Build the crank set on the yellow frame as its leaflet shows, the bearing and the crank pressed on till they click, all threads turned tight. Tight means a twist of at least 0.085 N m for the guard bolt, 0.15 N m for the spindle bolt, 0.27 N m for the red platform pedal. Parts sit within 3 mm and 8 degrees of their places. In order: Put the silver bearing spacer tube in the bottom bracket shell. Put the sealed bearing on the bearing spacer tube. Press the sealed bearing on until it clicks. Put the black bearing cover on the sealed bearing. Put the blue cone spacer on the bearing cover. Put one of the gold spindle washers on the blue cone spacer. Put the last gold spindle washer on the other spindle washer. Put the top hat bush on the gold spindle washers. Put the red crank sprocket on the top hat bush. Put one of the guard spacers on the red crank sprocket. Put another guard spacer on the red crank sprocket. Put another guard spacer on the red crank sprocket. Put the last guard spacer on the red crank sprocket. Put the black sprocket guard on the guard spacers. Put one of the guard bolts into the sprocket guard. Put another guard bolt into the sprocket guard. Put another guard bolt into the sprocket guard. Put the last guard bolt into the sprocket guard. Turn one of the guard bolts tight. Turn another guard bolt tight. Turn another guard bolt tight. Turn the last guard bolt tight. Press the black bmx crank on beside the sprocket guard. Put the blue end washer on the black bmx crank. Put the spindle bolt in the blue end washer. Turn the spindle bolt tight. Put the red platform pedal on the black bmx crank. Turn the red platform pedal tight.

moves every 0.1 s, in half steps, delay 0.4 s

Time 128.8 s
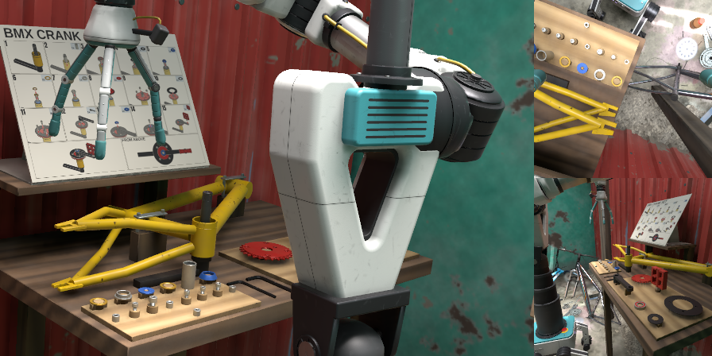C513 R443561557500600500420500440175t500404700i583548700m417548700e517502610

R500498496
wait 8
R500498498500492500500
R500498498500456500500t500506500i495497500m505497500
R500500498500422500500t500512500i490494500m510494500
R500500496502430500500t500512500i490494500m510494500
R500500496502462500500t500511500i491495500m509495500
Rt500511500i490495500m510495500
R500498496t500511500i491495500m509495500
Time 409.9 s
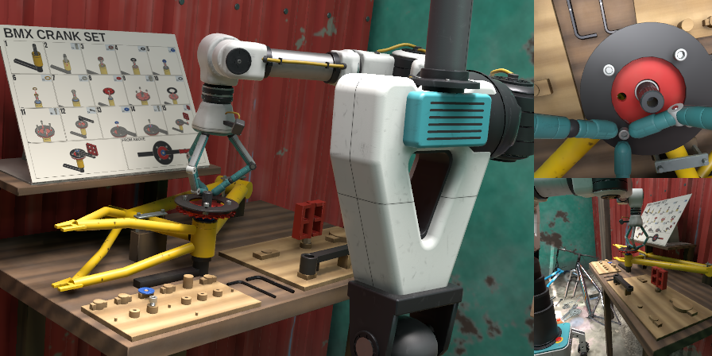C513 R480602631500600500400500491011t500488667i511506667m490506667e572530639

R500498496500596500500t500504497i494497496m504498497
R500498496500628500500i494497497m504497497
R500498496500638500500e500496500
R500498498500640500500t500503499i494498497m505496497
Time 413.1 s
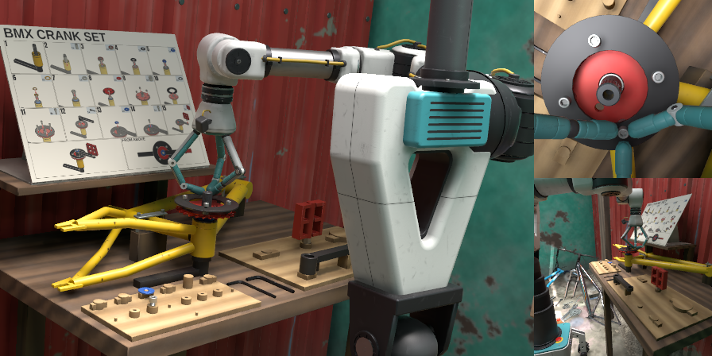C513 R480602631500600500420500560011t500488667i511506667m490507667e572528639

R498496496500488500500
hold
R500498498
Rt500503500i498499500m502498500
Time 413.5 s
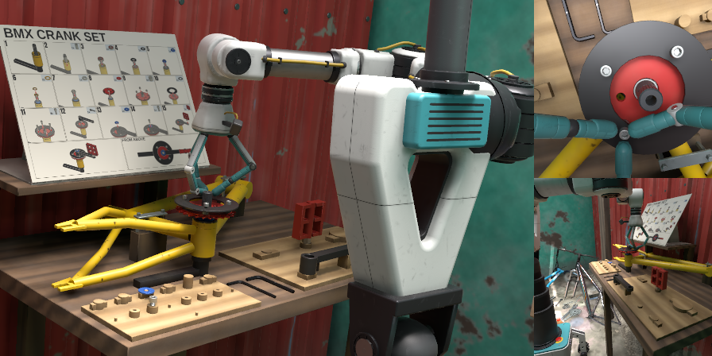C513 R480602631500600500400500493012t500487668i511506667m490507667e572530639

Rt500505500i496498500m504497500
R500498498500502500500t500505500i496498500
R500498498500504500500t500505500i500501500m504498500
R500498498500512500500t500503497i496498497m504498497
R500498496500552500500i495497497m505497496
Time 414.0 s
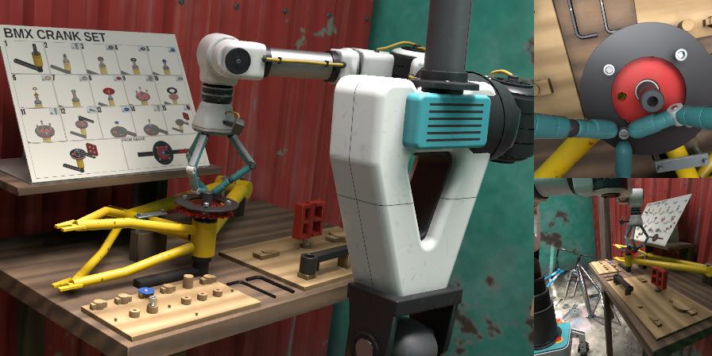C513 R480602631500600500400500490009t500489668i510505667m491506667e572529639

R500500496502596500500t500503498i493496497m506496496
R500500496502628500500t500505498e504496500
R500500498500638500500i492497497m507496497
R500498496500640500500t500505498i492497496m507494496
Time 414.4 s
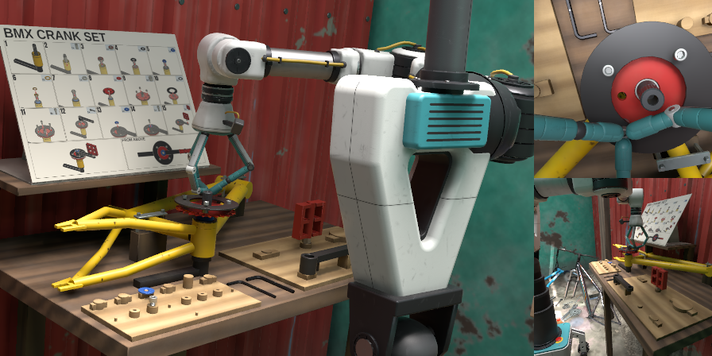C513 R480602632500600500400500496003t500494666i509505667m493504667e572530639

R500498496500640500500t500506497i491497495m508493495e502496500
R500498496500640500500i490497494m509493494
R500498496500640500500t500507497i489496494m509492494
R500500496502642500500t500507496i488496493m510491493e502496500
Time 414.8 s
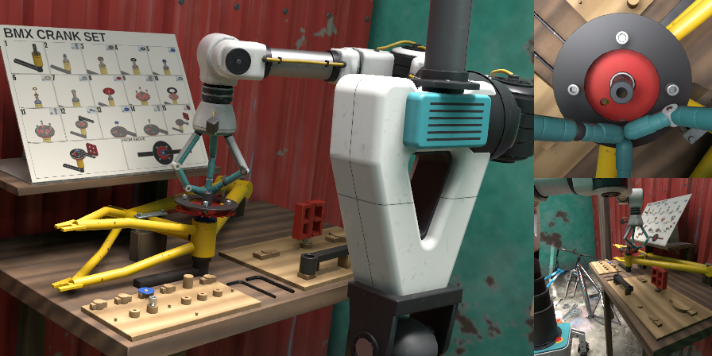C513 R480602631500600500419500558002t500494666i508503667m493505667e572529639

R500500498502642500500
R500500496502640500500t500508495i487495492m511490492e504492500
R500500496500632502500
R500500496500592502500
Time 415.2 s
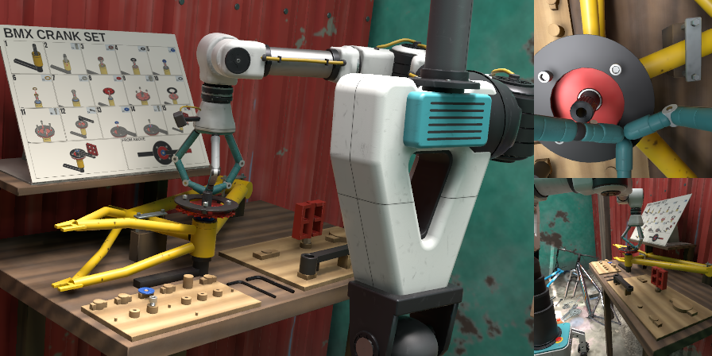C513 R480602631500600500493500600002t500494666i508503667m493505667e572528639

R500500496500546500500
hold
hold
hold
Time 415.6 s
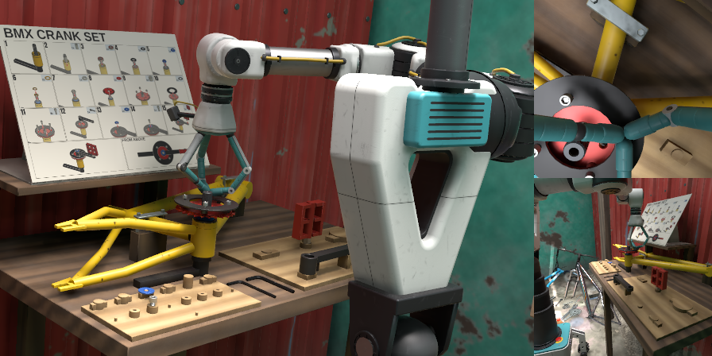C513 R480602631500600500578500563002t500494666i508503667m493505667e572527639

Rt500506497i489496494m508492494
R500500498502488500500t500502499i496499498m503497498
R500498498502446500500t500499500i501500500m500500501
R500498496500402500500t500498500i501501500m499501500e504506502
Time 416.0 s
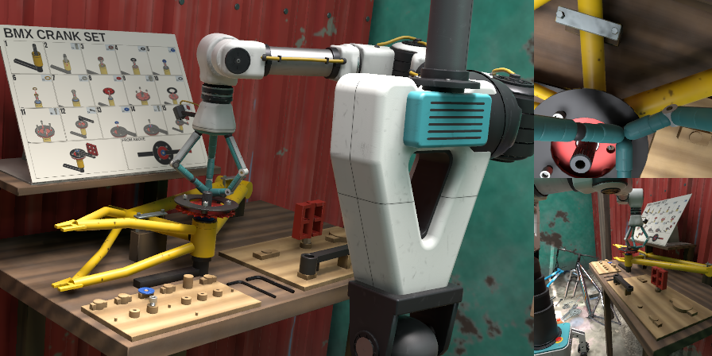C513 R480602631500600500585500553002t500494666i508503667m493505667e572527639

R500496496500372500500t500498500i502501500m498501500
R500494498500362500500t500497500i502501500m497502500e500500500
R500494498500358500500t500497500i503501500
R500496498500358500500t500497500i502501500
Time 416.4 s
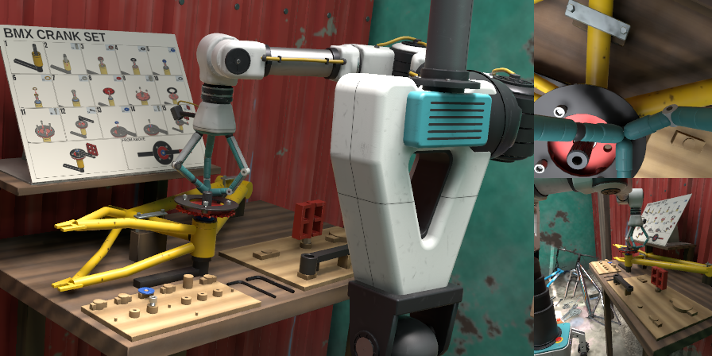C513 R481602631500600500566500575003t500493666i509504667m493505668e572527639

R500500498500358500500t500498501m499500500
R500502500500358500500t500498501i500501500e502510502
R500500498500358500500t500499501
R500500498500360500500t500499501
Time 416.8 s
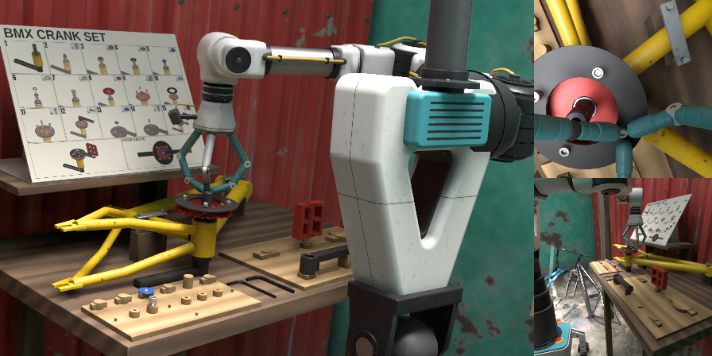C513 R480602631500600500485500599010t500490666i511505667m490507668e572528639

R498498498500360498500e500506500
R498498498500368498500
R498498496500408500500
R500498496500454500500
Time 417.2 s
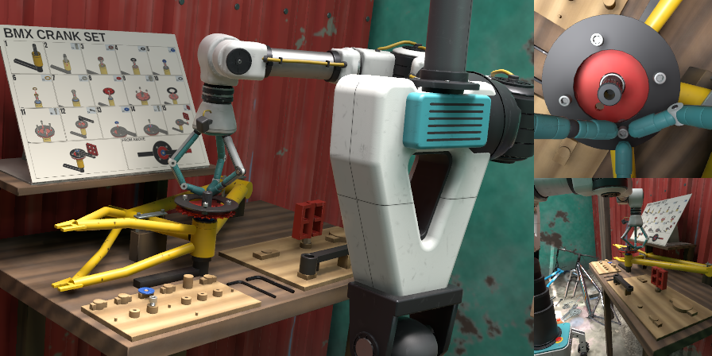C513 R480602631500600500414500551012t500488667i511506667m490507668e572530639

hold
hold
hold
Rt500503500i497499500m502498500
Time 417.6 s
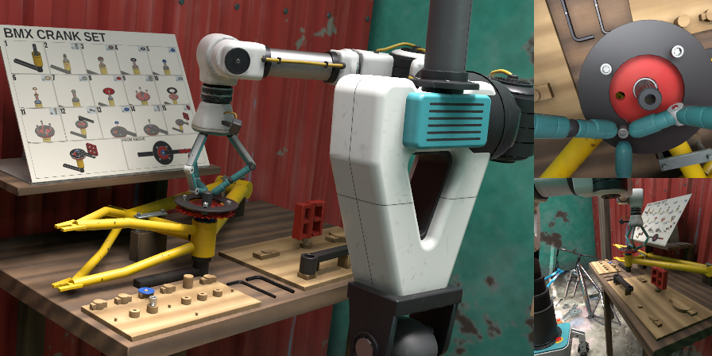C513 R480602631500600500400500492012t500487668i511506667m490507668e572530639

R500498496502502500500t500505500i496498500m504497500
R500498496502504500500t500505500i496498500m504497500
R500498498500512500500t500502500i501500500m504497500
R500498498500552500500t500502498i498498498m503498498e502496500
R500500496500598500500t500504497i495497496m505497496
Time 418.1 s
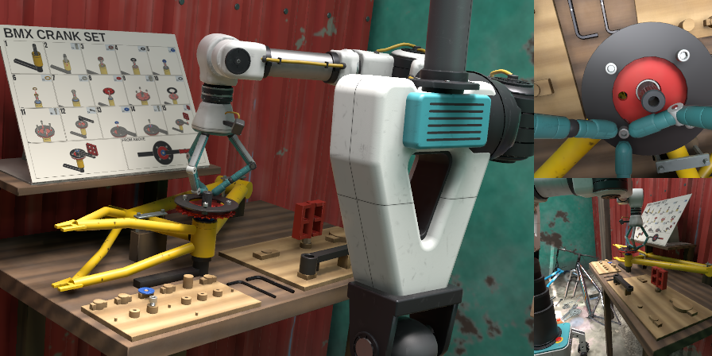C513 R480602632500600500400500490009t500489668i510506667m491506668e572530639

R500500494500628500500t500503498i494497497m504498497
R500498494500638502500t500503499i494497497m505497497e502494500
R500500496500640502500t500503499i494497498m506496497
R500498496502640500500t500504498i493497497m506495496
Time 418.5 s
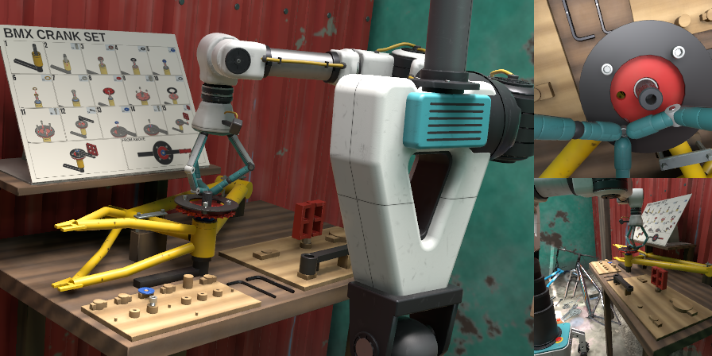C513 R480602632500600500400500502004t500492667i509505667m493504668e572530639

R500500496500640500500t500505498i492497496m507495495e500496500
R500500496500642500500
R500498496500642500500t500506497i491496495m509494494
R500498496502642500500i490495494
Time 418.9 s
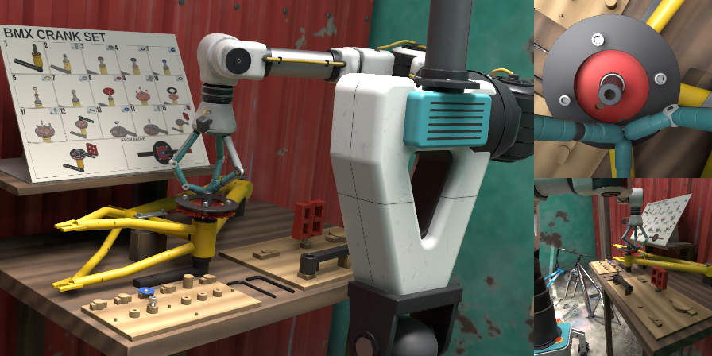C513 R480602631500600500442500582002t500494666i508504667m494504667e572529639

R500500496502640500500t500507496i489495494m510493493e502494500
R500498498502632502500i488494493m511492493
R500498498500592502500
R498498498500546500500
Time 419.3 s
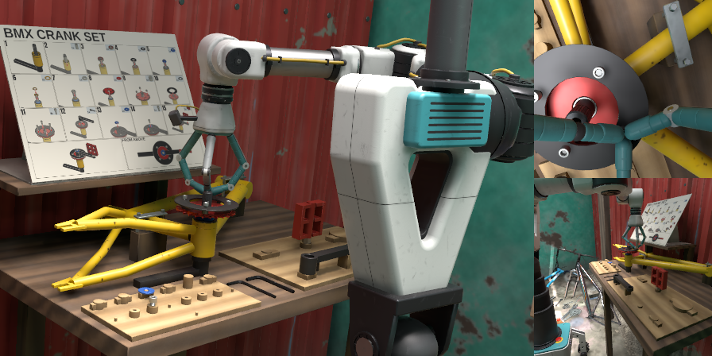C513 R481602631500600500527500596002t500494666i508504667m494504667e572528639

Rt500508495m511492492
hold
hold
Rt500506496i490495494m509494494
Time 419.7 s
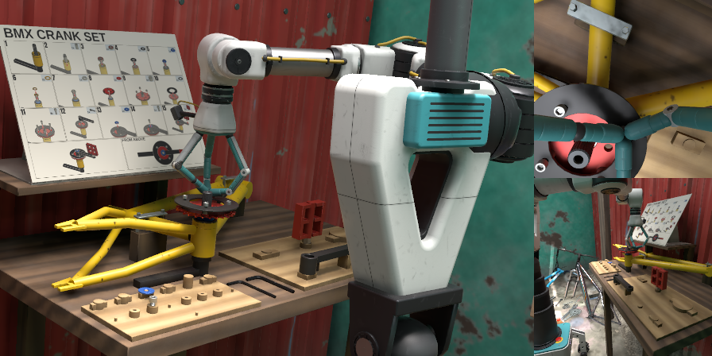C513 R480602631500600500583500555002t500494666i508504667m494504667e572527639

R500498498500490500500t500502499i497498498m503498498
R500498498500448500500t500499500i501500500m499500500
R502496498500402500500i501501500m499501500e506506502
R502496498500372500500t500498500i502501500m498502500
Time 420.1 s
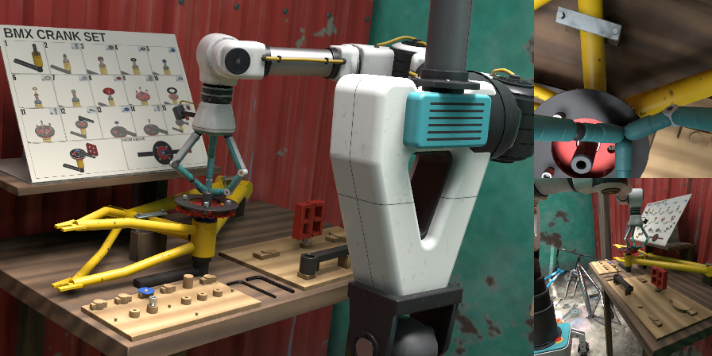C513 R480602631500600500585500553002t500494666i508504667m494504667e572527639

R500494498500362500500t500497500i503502500m498502500e506504502
R500496498500358500500t500497500i502501500m497502500
R500496498500358500500t500497501i501501500e500502500
R500500498500358500500m498500500
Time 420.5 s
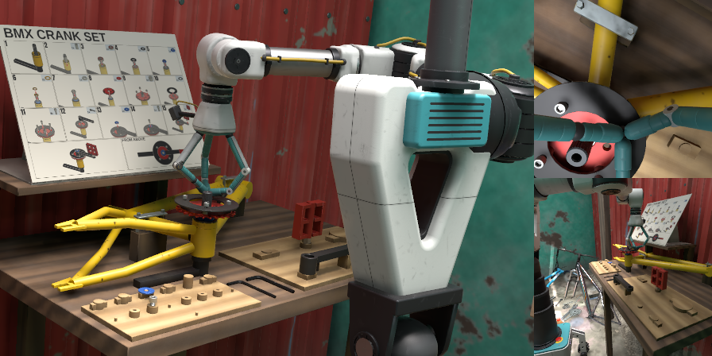C513 R480602631500600500559500581004t500493666i509504667m493505667e572528639

R500500498500358500500t500498501
R500502496500358500500t500499501
R500500498500358500500e498504500
R500500498502358500500
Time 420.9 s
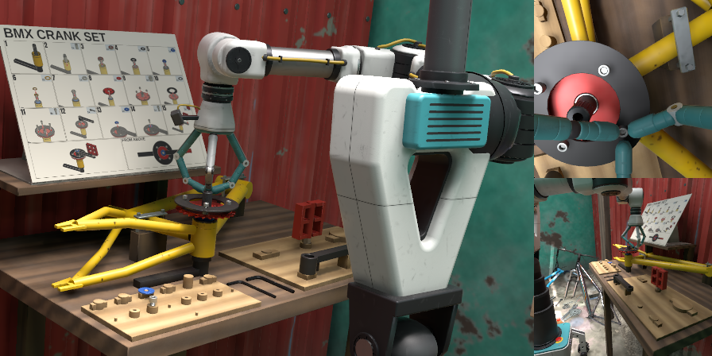C513 R480602631500600500475500597011t500489666i511506667m490507667e572528639

R500498498502366500500
R500498496500408500500
R498498498500454500500
hold
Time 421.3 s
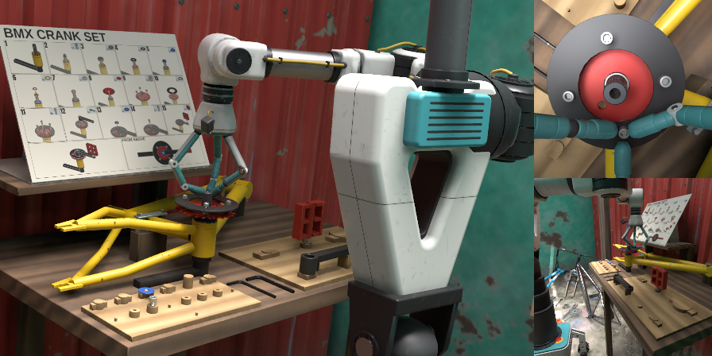C513 R480602631500600500409500541012t500488667i511506667m489506667e572529639

hold
R500498496
Rt500503500i498499500m502499500
R500498496500502500500t500505500i496498500m504498500
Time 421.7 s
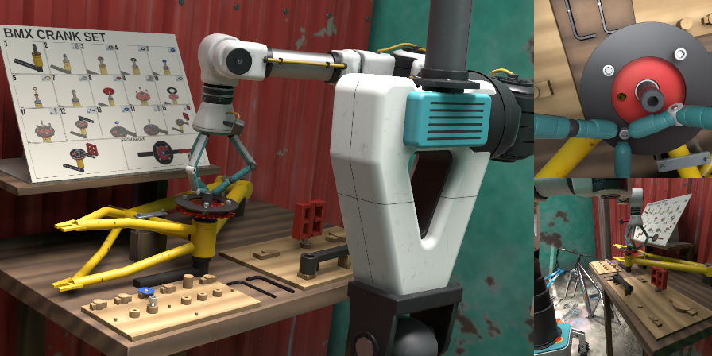C513 R480602632499600500400499490012t500488667i511506667m489506667e572530639

R500498498500504500500t500505500m504498500
Rt500505500i500501500m504498500
R500498498500512500500t500502499i498499499m502499499
R500498496500552500500t500502497i495497497m505497496e500496500
R502498496500598500500t500502497
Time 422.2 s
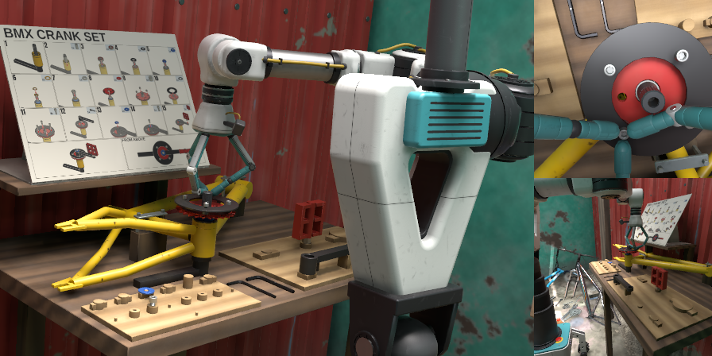C513 R480603631499600500401499490007t500491668i509505667m491505667e572530639

R502498496500628498500t500504498i493496497m506496497
R502498496500638500500t500505498i492497496m507496496e500496500
R500498496500640500500t500505498i492497496m507495496
R500498496502642500500t500506497i491497495m507494495
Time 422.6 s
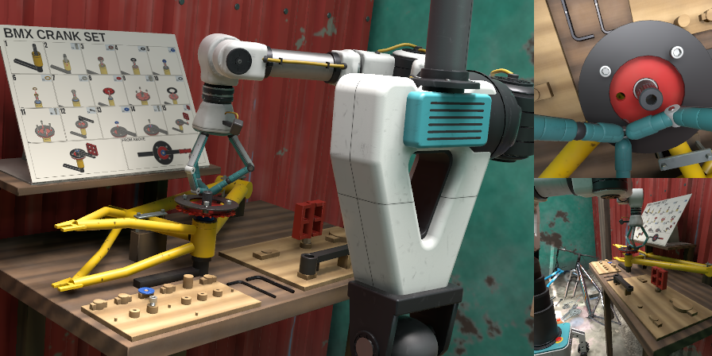C513 R480602631499600500400499510003t500494666i509504667m493504667e572530639

R500500496500642500500i490496495m508493495e500494500
R500500496500642500500t500507496i489496494m509493494
R500498496500640500500i488495494m510492494
R500498496500640500500e502498500
